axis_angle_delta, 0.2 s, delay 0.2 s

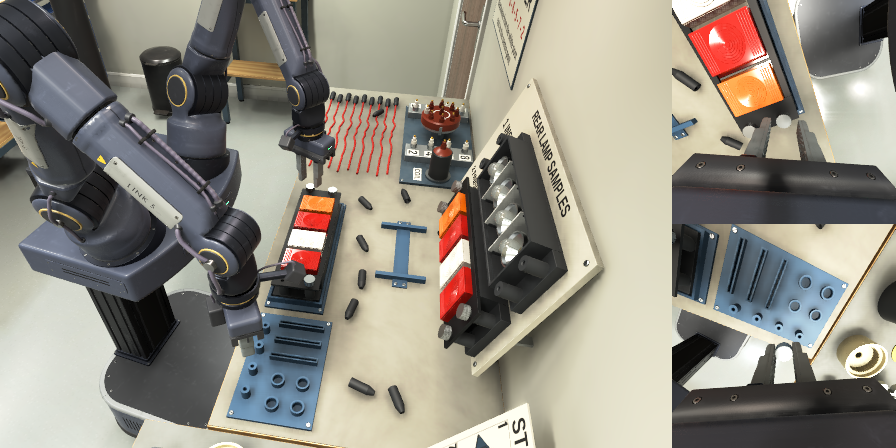R 417 -302 116, 0 0 -100, 62 -79 0, 21. L 351 166 98, 0 0 -100, -96 28 0, 34. Base. Camera 681 -679 773, -22 71 -67, 95 31 2

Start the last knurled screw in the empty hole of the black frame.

right position: -0.7 6.1 0.5; rotation: 0.00 0.00 1.00 44.9; gripper: 0.0
left position: 0.0 0.0 -0.5; rotation: 0.00 0.00 1.00 41.0
base: 0.0 0.0 0.0
